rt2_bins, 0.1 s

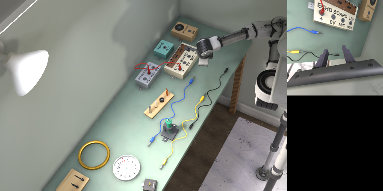R 598 -256 165, 12 -43 -90, 22 -87 44, 45. Base. Camera 288 1021 1669, 28 -52 -81, -93 -35 -10

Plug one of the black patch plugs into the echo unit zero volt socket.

0 119 123 128 123 143 142 151 128 128 128
